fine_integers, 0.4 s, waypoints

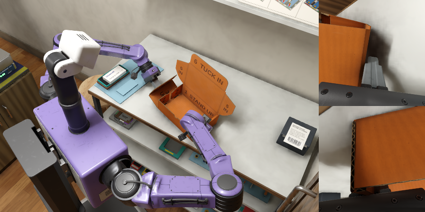R 543 -143 31, 61 9 -79, -4 100 9, 13. L 514 142 37, 3 -77 -64, -2 64 -77, 0. Base. Camera -122 -623 1131, 40 49 -77, 77 -63 0
54262,-14284,3104,-81,24812,1287,1314,51393,14232,3727,-510,28276,-13211,0,0,0,0

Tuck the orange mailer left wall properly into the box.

54339,-14037,2989,-471,24729,154,776,51518,12616,6018,-518,28267,-13223,0,1,0,1
